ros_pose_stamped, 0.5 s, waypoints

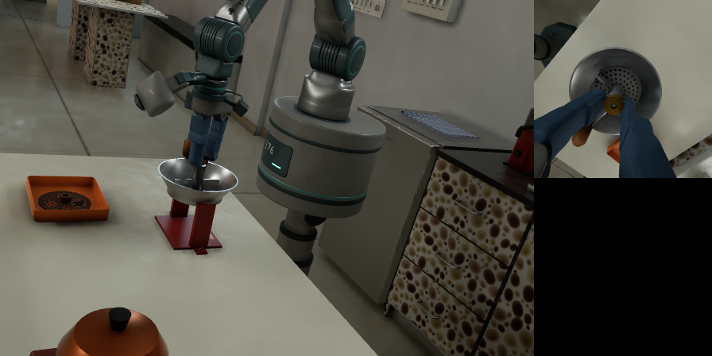R 541 271 179, 0 1 -100, 89 45 0, 28. Camera 1035 1236 580, -54 -77 -35, -84 49 22
pose: {position: {x: 0.5415, y: 0.2705, z: 0.1793}, orientation: {x: -0.525, y: -0.851, z: -0.003, w: 0.004}}
gripper: {position: 0.0279}

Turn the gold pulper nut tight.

pose: {position: {x: 0.5409, y: 0.2676, z: 0.1787}, orientation: {x: -0.599, y: -0.801, z: -0.002, w: 0.003}}
gripper: {position: 0.0000}
